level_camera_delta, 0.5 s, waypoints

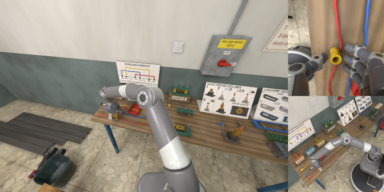R -263 696 583, 3 100 9, 24 -10 97, 38, tips 0 -32 175, 30 30 178, 0 30 178, -30 30 178. Base. Camera 747, 0 63 78, 100 0 0

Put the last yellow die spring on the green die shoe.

R500500500500500500490t500504500i500489500m500493500r500488500 B500500500
